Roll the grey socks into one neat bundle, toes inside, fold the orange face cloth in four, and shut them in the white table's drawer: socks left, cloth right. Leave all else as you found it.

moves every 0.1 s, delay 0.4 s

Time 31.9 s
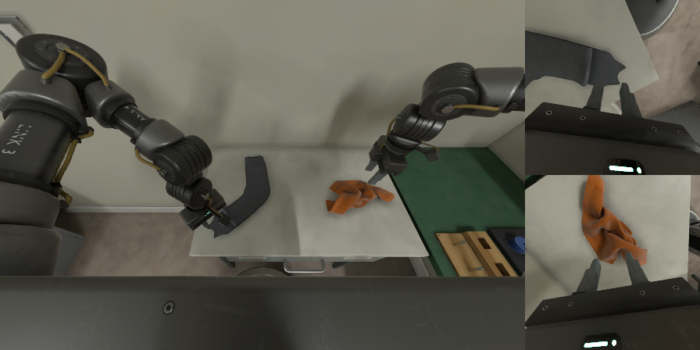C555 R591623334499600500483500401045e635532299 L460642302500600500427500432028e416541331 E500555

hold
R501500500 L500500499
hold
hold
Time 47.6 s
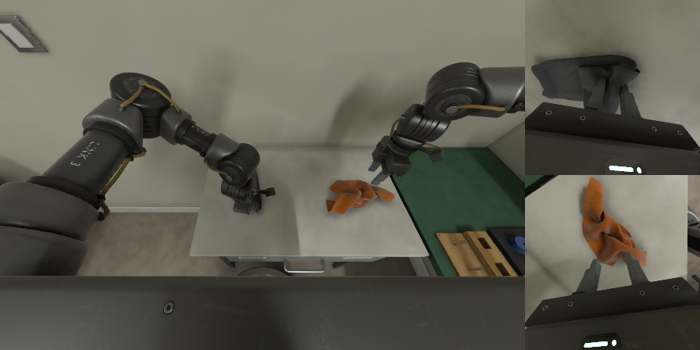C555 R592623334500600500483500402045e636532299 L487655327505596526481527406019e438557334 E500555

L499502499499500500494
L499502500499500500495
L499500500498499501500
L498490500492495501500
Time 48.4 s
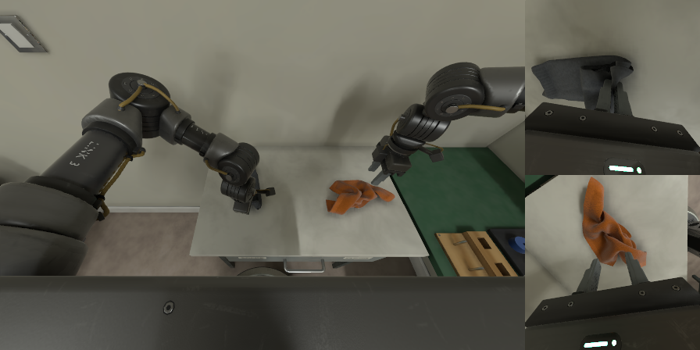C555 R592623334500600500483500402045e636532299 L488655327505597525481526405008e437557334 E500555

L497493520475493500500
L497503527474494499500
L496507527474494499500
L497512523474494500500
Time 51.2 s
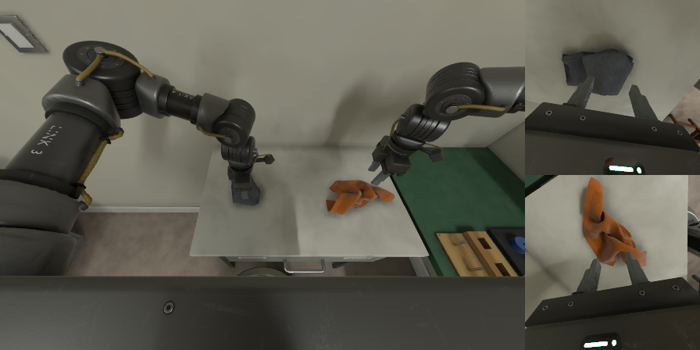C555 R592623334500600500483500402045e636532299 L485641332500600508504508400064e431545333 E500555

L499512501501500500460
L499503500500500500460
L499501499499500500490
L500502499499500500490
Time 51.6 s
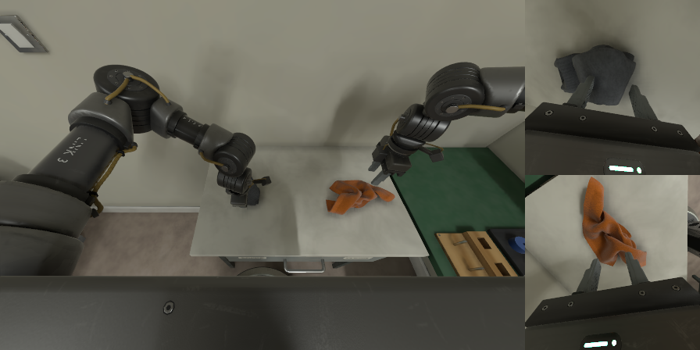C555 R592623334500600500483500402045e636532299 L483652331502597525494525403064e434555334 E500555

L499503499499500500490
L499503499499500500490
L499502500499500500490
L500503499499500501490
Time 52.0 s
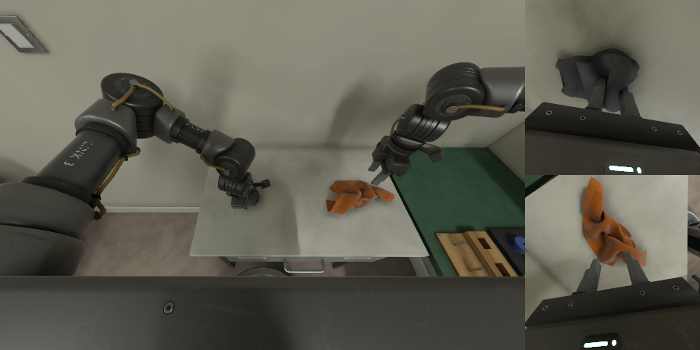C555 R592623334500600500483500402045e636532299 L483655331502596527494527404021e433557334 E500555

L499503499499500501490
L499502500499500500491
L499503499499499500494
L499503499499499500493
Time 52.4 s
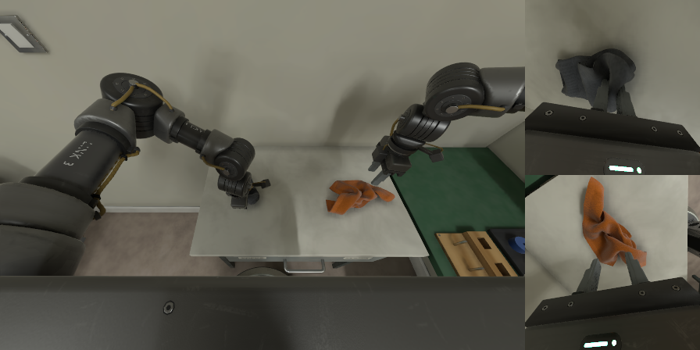C555 R592623334500600500483500402045e636532299 L483655331502596527494527404021e433557334 E500555

L499501499498499500495
L498490499491498500495
L497477499484496500495e485476500
L497467500481494500500e484470499
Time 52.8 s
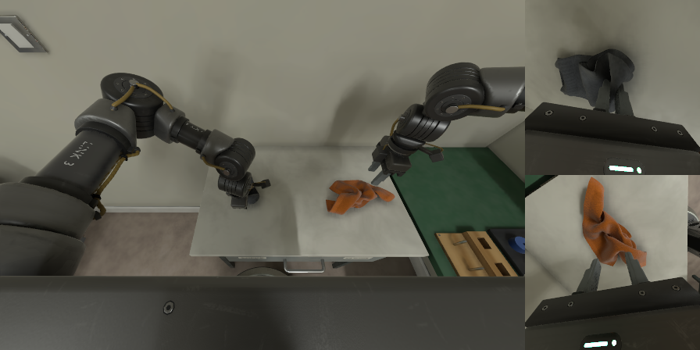C555 R592623334500600500483500402045e636532299 L483655331502596527494527404010e434557334 E500555

L498465502480494500500
L498478511478495500500
L496492522475496499500
L495504530473496499500
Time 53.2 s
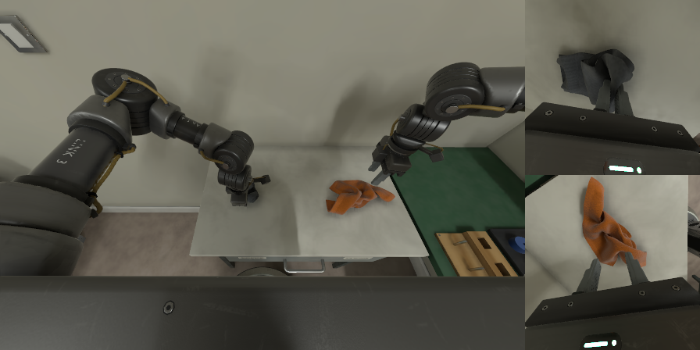C555 R592623334500600500483500402045e636532298 L482651331501598518497518402010e431553333 E500555

L495508530474497499500
L496512525475497499500
L497515520477497499536e558518498
L499511514484498499500e552513496
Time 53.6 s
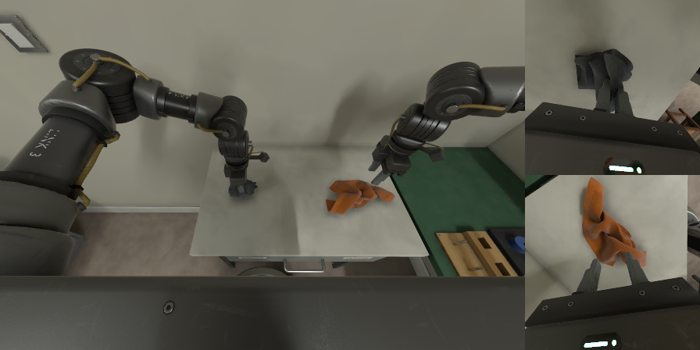C555 R592622334500600500483500402045e636532299 L481642335501599489504489401010e427547334 E500555

L501504509
hold
L498500500501500500516
L493486506503499500500
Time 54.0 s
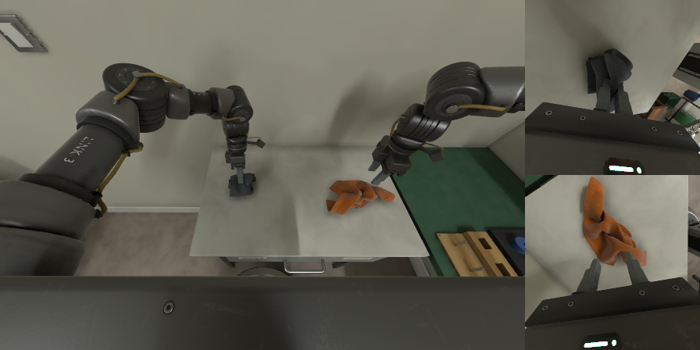C555 R592622334500600500483500402045e636532298 L480646345503589455507455411016e441554333 E500555

L485468515507498501500
R500500500 L470461514510498502500
L455467503511499502500
L444478491511498501500
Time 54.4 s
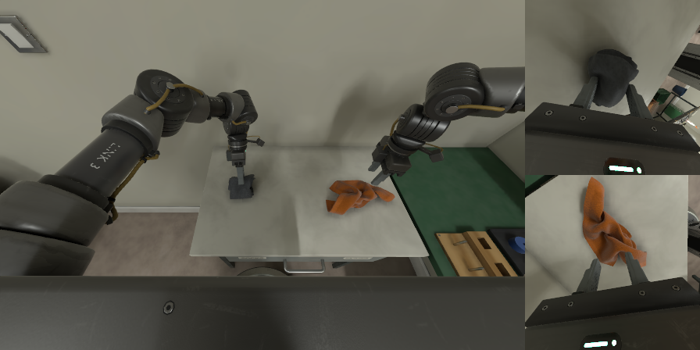C555 R592623334500600500483500402045e636532299 L480648347504587450507450414060e449556333 E500555

L440484486511498501500e419477486
L440488483511498501500e425480480
L442489483510499502500e432482476
L442489482510498502500e436487472
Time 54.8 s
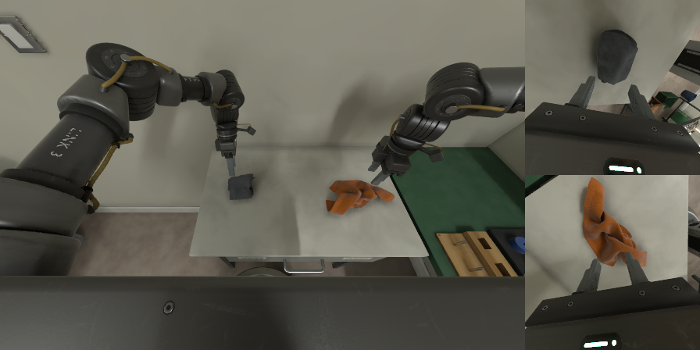C555 R592623334500600500483500402045e635532298 L469636351503592460510460409060e432544333 E500555

L442489483510498502500e440487468
L441489483510498501500e441489463
L441490483510499501500e444491459
L441489483511499501500
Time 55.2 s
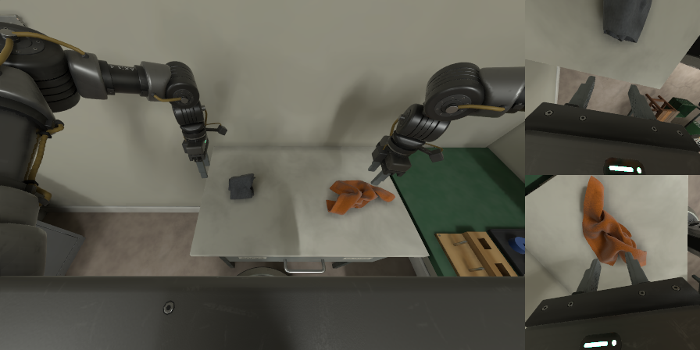C555 R592623334500600500483500402045e636532298 L446630345502597475513475404060e402536326 E500555

L442489483511498502500
L458491488508498501500
L479496493
hold
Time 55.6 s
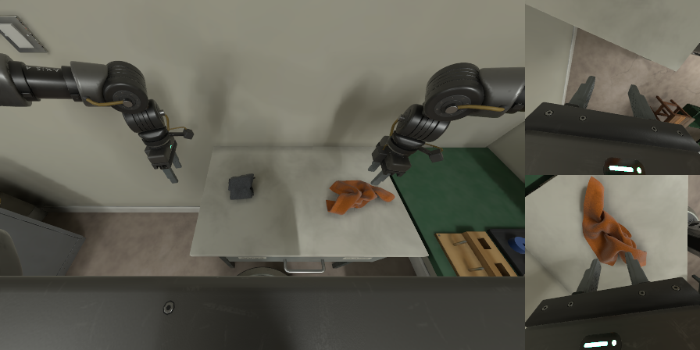C555 R592623334500600500483500402045e636532299 L423626338501599489516489402060e379532312 E500555

hold
hold
L500500500
hold
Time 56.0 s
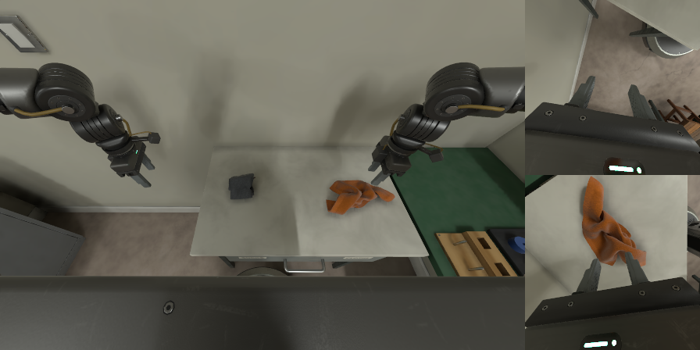C555 R592622334500600500483500402045e637532299 L407623334501600501518501402060e364532297 E500555

B496500494
B486500479
R502500499 B474501459
R503499495 L503497497 B464502443
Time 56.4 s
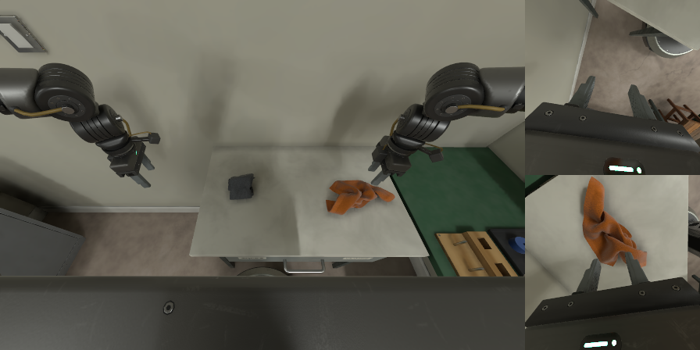C555 R592623334500600500483500402045e636532298 L407623334500600500518500402060e363532297 E500555

B459502436
B459502438
B464502445
B473501458
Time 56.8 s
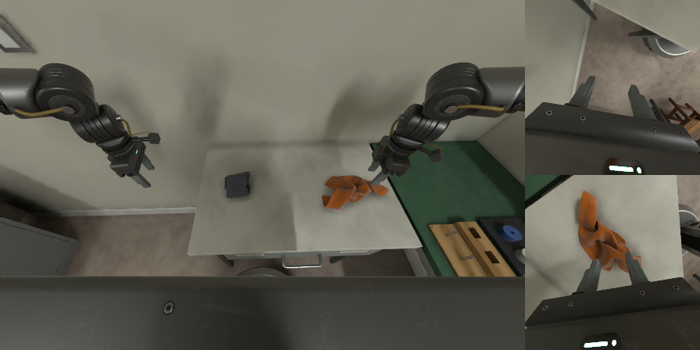C555 R592623333500600499483499402045e637531297 L407623333501600500518499402060e364531295 E500555

B485501477
L498502502
R498501504 L498502502
hold
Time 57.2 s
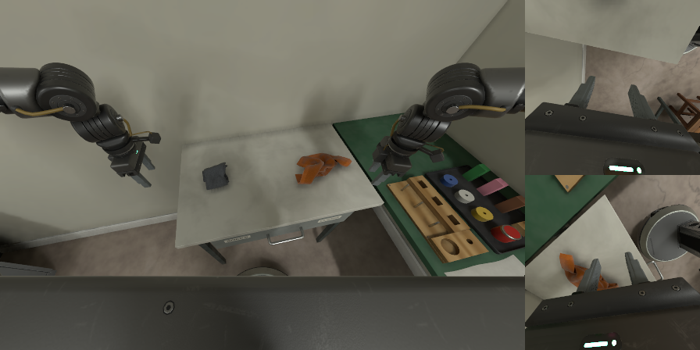C554 R592623334500600500483500402045e636532299 L407622334500600500518500402060e363532298 E500555

hold
hold
R501499498
hold
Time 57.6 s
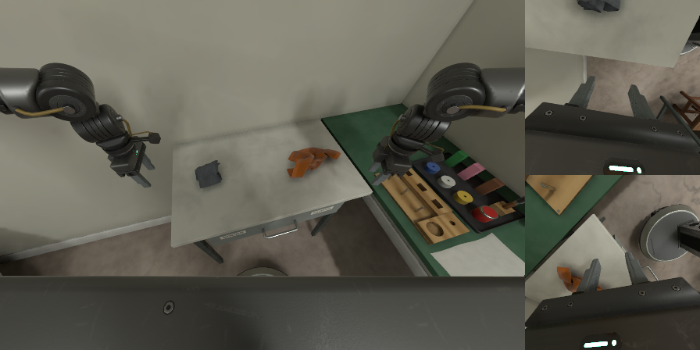C555 R592623334500600500483500402045e636532298 L407623334500600500518500402060e363532297 E500555

hold
hold
hold
R498500501500497500491
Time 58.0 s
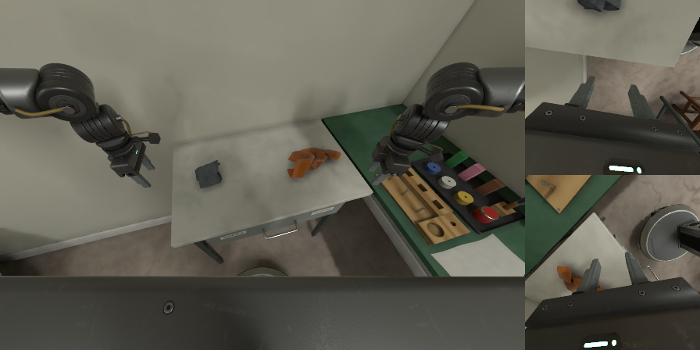C555 R592623334500600500483500402045e636532299 L407623334500600500518500402060e363532297 E500555

R485502513500484500500
R470504526500470500500
R459506534500461500500
R457506535500458500500e457497536
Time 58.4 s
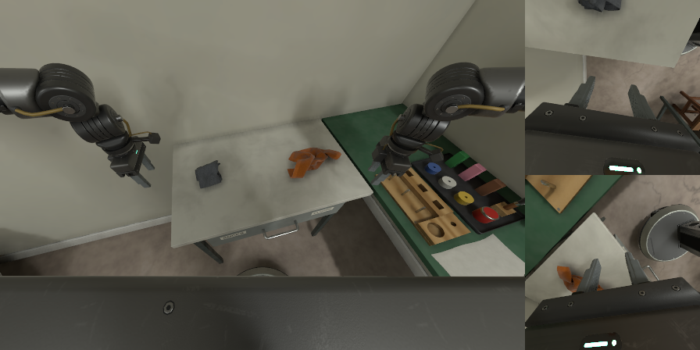C555 R592623334500600500483500402045e636532299 L407623334500600500518500402060e364532297 E500555

R458505534500458500500e455496533
R460505534501458500500e454497530
R459505534501458500500e453499527
R459506534501458500500e451501525
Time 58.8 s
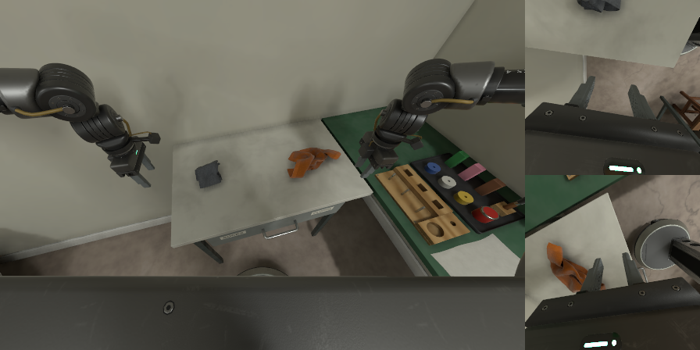C555 R583624342500600500516500401036e627531308 L407623334500600500518500402060e363532297 E500555

R458506534500458500500e449500522
R459505534500458501500
R460505534500459500500
R459506534501458500500
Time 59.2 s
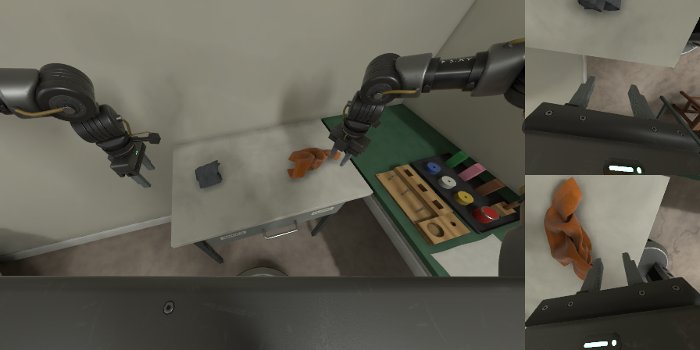C555 R566626356500600500567500425036e608530320 L407623334500600500518500402060e363532297 E500555

R460510533501458500500e444517513
R462516532501460501500e447528511
R470529525500471501500e455535508
R480537517501483500500e467541505
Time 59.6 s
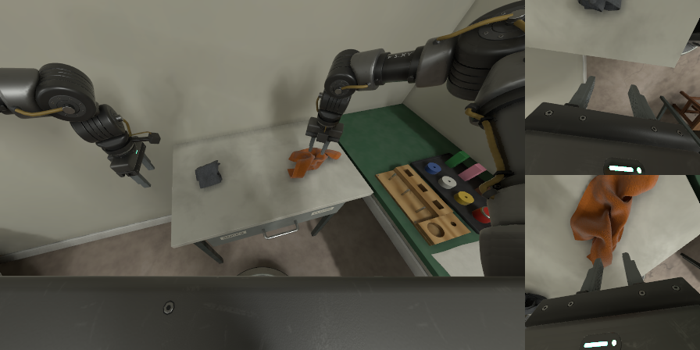C555 R550628369500600499596500473036e588531328 L407623334500600500518500402060e364532297 E500555

R491529508501493500500
R498513503
hold
hold
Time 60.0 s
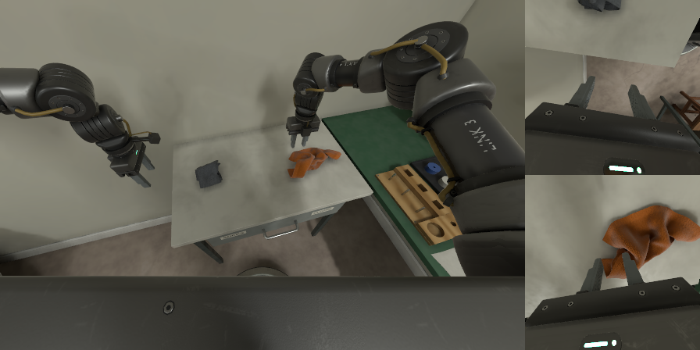C555 R536635381500600499597500523036e567540333 L407623334500600500518500402060e364532297 E500555

hold
R499511500501500498500
R499521500501500495500
R498529499501500494500
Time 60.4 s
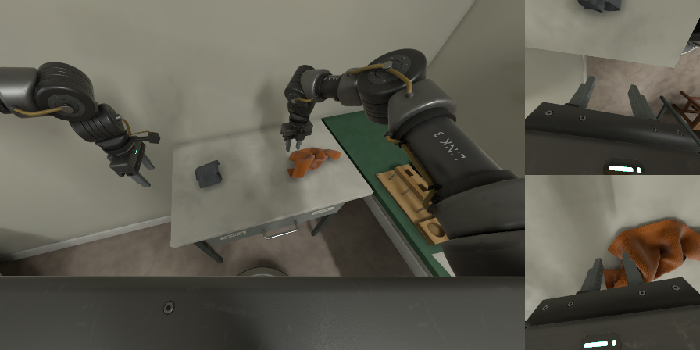C555 R533642384500600500596500529036e562548333 L407622334500600500518500402060e363531297 E500555

R498527500502500494500e482525497
R499526499e488526499
R501521500501500498483e492520497
R506513502
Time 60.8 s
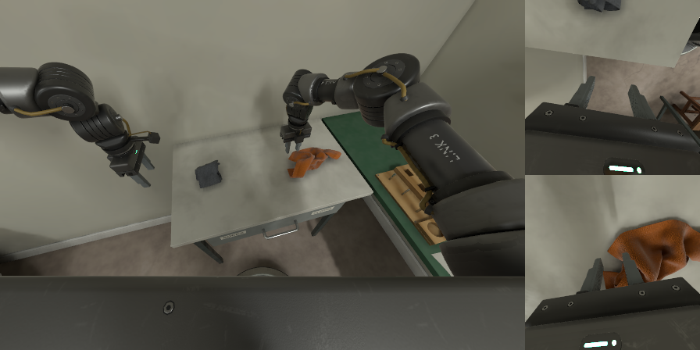C555 R533646383503600501596497529036e559550333 L407622334500600500518500402060e363531297 E500555

R508505503500500500465
R510500503
R510500502
R508500502
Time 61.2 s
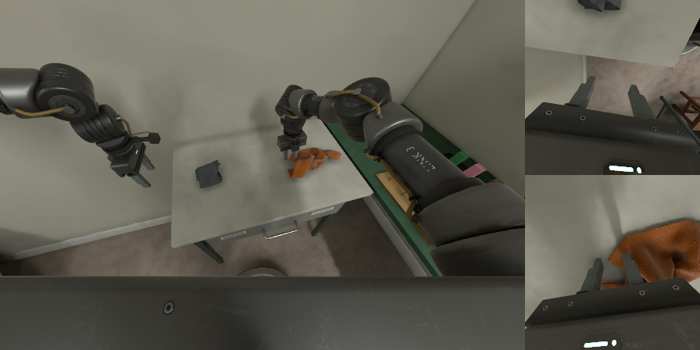C555 R533656383508600502595492529035e554560332 L407623334500600500518500402060e364532297 E500555

hold
hold
hold
R500476500 L512500500500501492515
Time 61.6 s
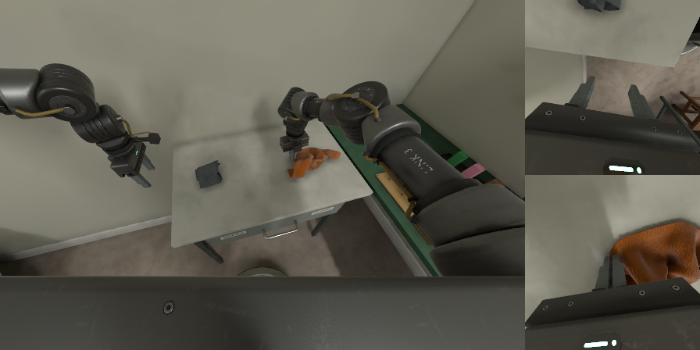C555 R536657385508600502595491529003e555561333 L407623334500600500518500402060e364532297 E500555

R500451500500502500500 L524500499500502485500
R500433500501505501500 L531500499500503480500
R499433496500509502500 L531499498501503480500
R498435493500511502500 L531499499501503480500
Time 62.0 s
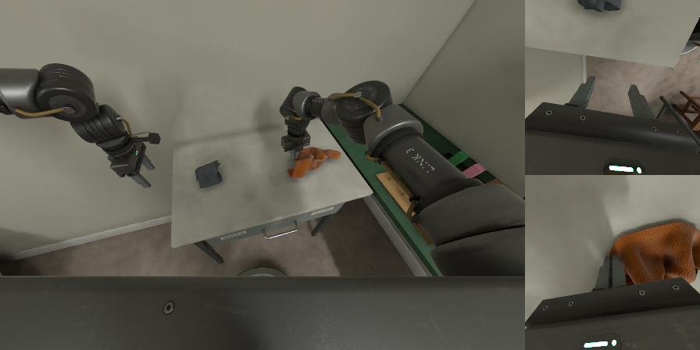C555 R537657385508600502595492529003e556561333 L407623334500600500518500402060e364532297 E500555

R497436489500512502500e513453494 L531499499501503480500
R496438482500512502500e514449491 L531498499501503479500
R494440475499512502500e515446486 L531498499502502479500
R493445466499512502500e517449484 L530497498502502480500
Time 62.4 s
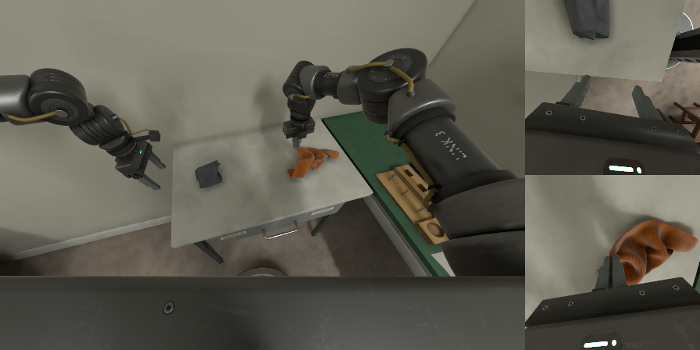C555 R537636385507600503597492523003e562545333 L417623334523597500514497401075e359536293 E500555

R492449461499512501500e516450480 L530497498502502480500
R491452457499512502500e516452478 L530497499502502479500
R490453455499512502500e514454476 L530497500502502479500
R490454453499512502500e514460476 L529497500502502480500
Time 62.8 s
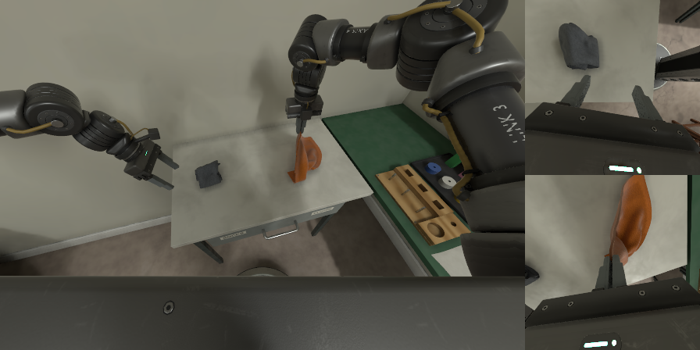C555 R535611378505600502600495508003e568526329 L429622333548588500509495401075e355543289 E500555

R490455454499512501500e510460473 L529496499502502480500
R490455454499512502500e509463472 L530497499502502480500
R489455454499512502500e508465471 L529496499503501480500
R489455454499512502500e507465468 L528496499503501480500
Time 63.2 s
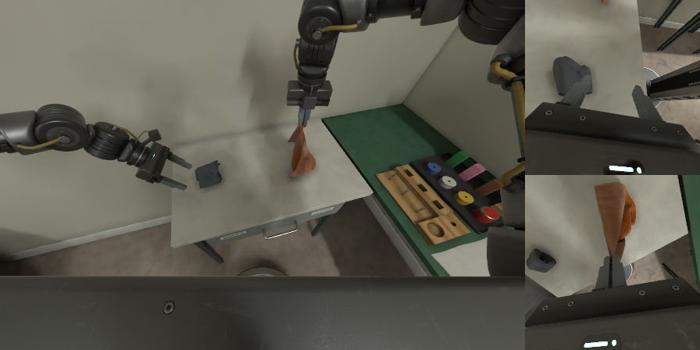C555 R531592362503600502600497492003e575507321 L441621333570572500505496400075e353550286 E500555

R490457457498511501500e504468469 L526496499503501481500
R494472471499508501500 L517498499502501487500
R497488487 L507499499
hold
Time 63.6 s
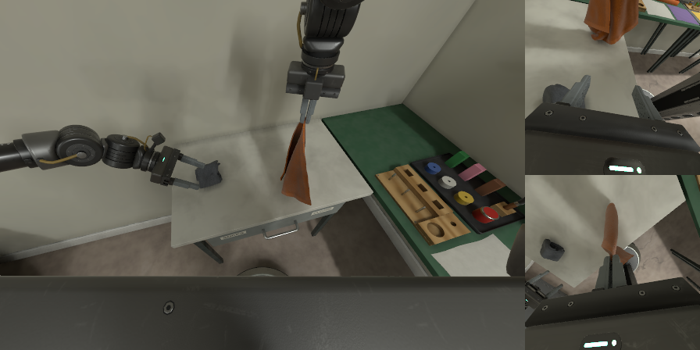C555 R528574345501600501597499476003e579492310 L452620333586551500501498400075e354557287 E500555

R500501502499500500500
hold
hold
hold
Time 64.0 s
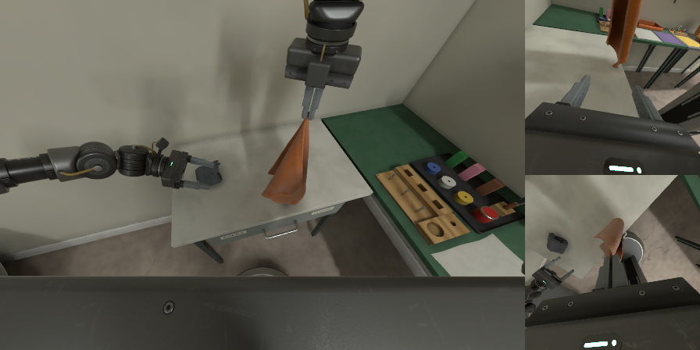C555 R525562333500600501594500466003e581483302 L459619333594534500500501400075e355564289 E500555

L501500500
L502500501
hold
hold
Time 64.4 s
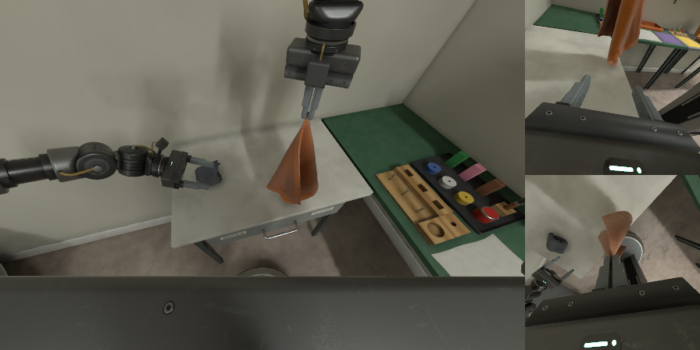C555 R525563333500600500594500466003e581483302 L459619332594534500500500400075e355564288 E500555

hold
hold
hold
hold
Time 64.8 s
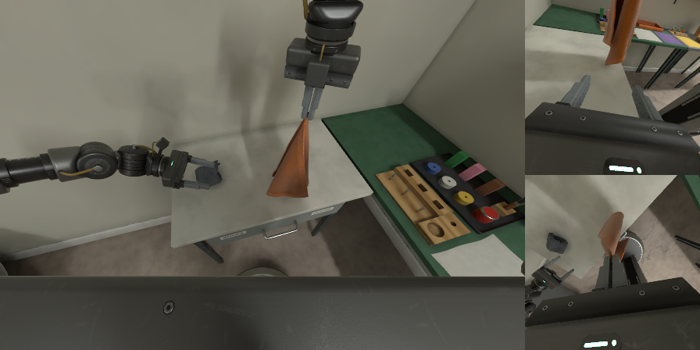C555 R525563333500600500594500466003e581483302 L460619333594534500500500400075e355564288 E500555

hold
hold
hold
hold
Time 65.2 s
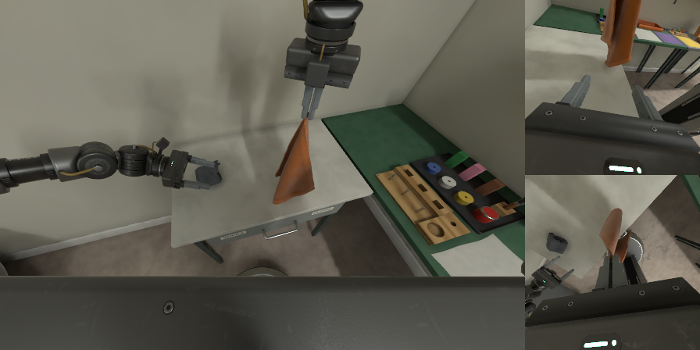C555 R525563333500600500594500466003e581483302 L460619333594534500500500400075e355564288 E500555

hold
hold
hold
hold
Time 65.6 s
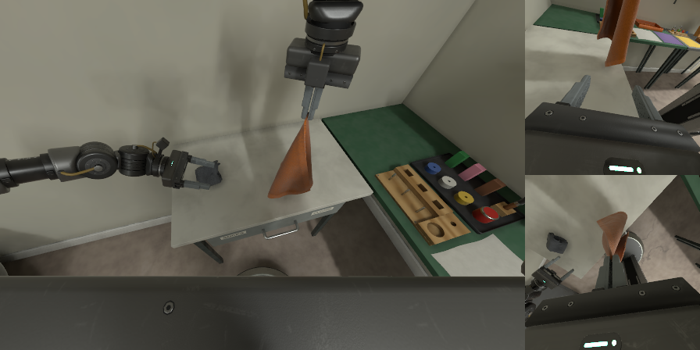C555 R525563333500600500594500466003e581483302 L460619333594534500500500400075e355564288 E500555

hold
hold
hold
hold
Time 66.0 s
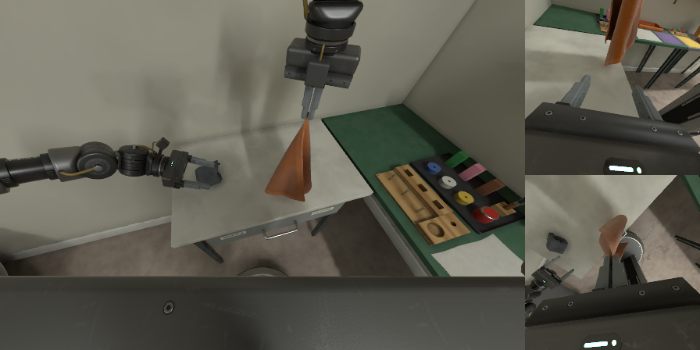C555 R525563333500600500594500466003e581483302 L460619333594534500500500400075e355564288 E500555

hold
hold
hold
hold
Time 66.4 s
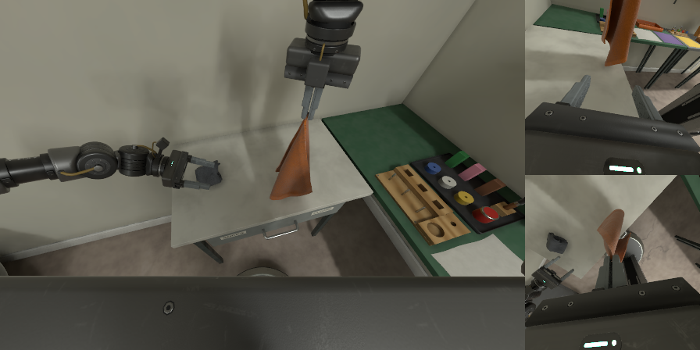C555 R525563333500600500594500466003e581483302 L460619333594534500500500400075e355564288 E500555

hold
hold
hold
hold
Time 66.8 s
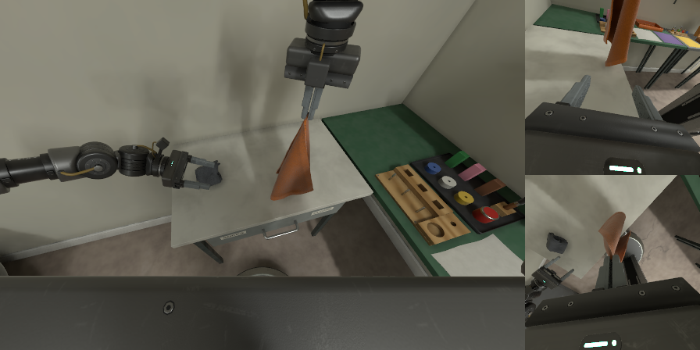C555 R525563333500600500594500466003e581483302 L460619333594534500500500400075e355564288 E500555

hold
hold
hold
hold
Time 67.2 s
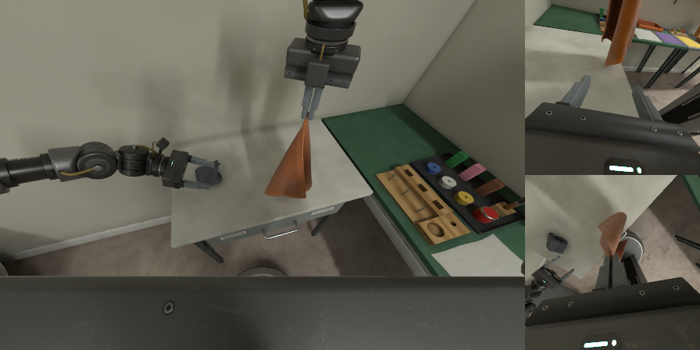C555 R525563333500600500594500466003e581483302 L460619333594534500500500400075e355564288 E500555

hold
hold
hold
hold
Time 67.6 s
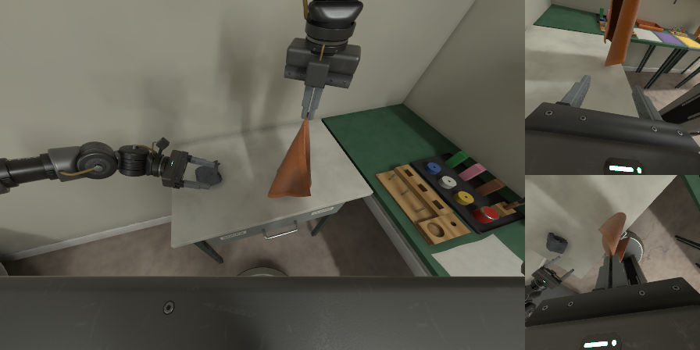C555 R525563333500600500594500466003e581483302 L460619333594534500500500400075e355564288 E500555

hold
hold
hold
hold
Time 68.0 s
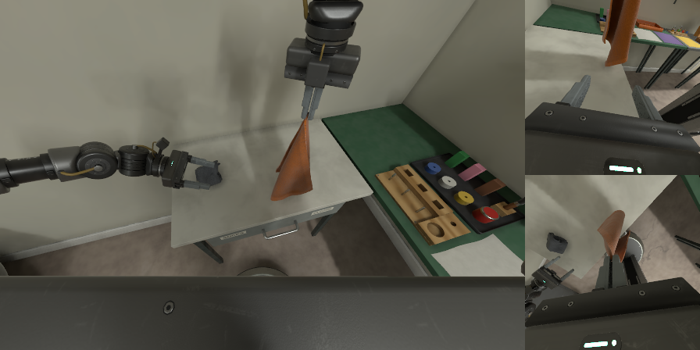C555 R525563333500600500594500466003e581483302 L460619333594534500500500400075e355564288 E500555

hold
hold
hold
hold
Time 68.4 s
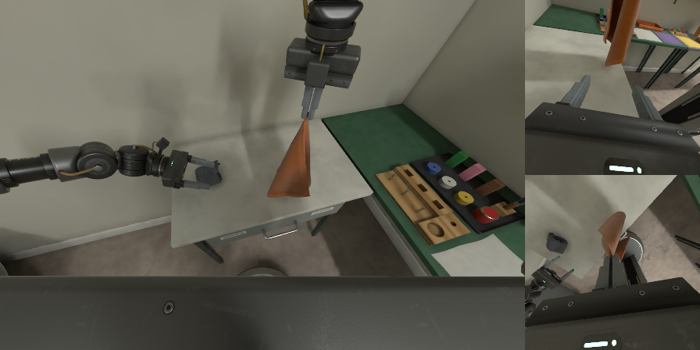C555 R525563333500600500594500466003e581483302 L460619333594534500500500400075e355564288 E500555

hold
hold
hold
hold
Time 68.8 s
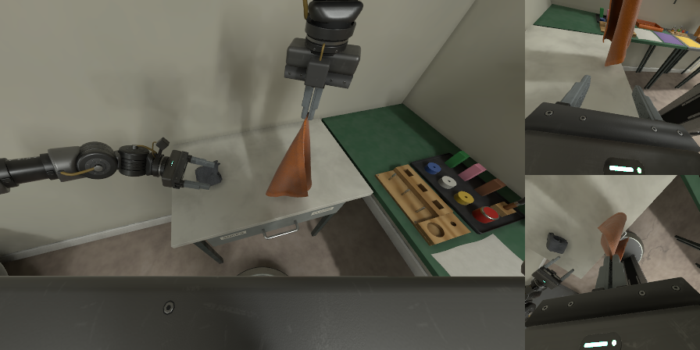C555 R525563333500600500594500466003e581483302 L460619333594534500500500400075e355564288 E500555

hold
hold
hold
hold
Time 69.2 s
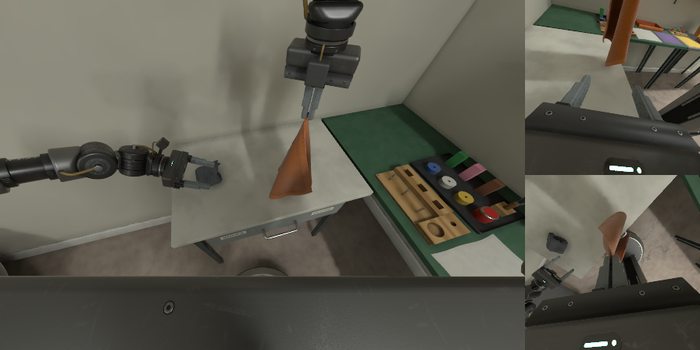C555 R525563333500600500594500466003e581483302 L460619333594534500500500400075e355564288 E500555

hold
hold
hold
hold
